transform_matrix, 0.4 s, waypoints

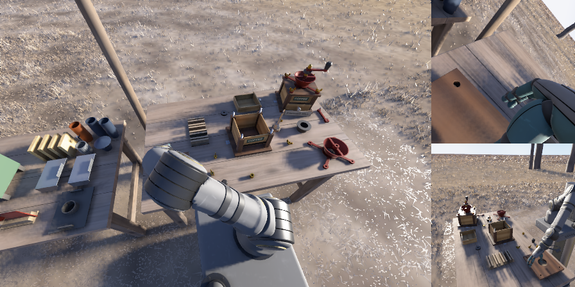R 452 285 844, 0 0 -100, 100 0 0, 80, tips 13 -7 104, 18 85 106, 3 86 105. Base. Head -11 54. Camera 11 145 1526, 57 -12 -81, -20 -98 0
matrix: -0.002 1.000 -0.002 0.452 1.000 0.002 -0.003 0.285 -0.003 -0.002 -1.000 0.844; gripper: 0.080; thumb: 0.013 -0.007 0.104; index: 0.018 0.085 0.106; middle: 0.003 0.086 0.105
base: 0.000 0.000 0.000
head: -0.200 0.948

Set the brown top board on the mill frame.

matrix: -0.002 1.000 0.000 0.453 1.000 0.002 0.004 0.284 0.004 0.000 -1.000 0.825; gripper: 0.073; thumb: 0.013 0.001 0.105; index: 0.018 0.081 0.106; middle: 0.003 0.082 0.105
head: -0.200 0.945
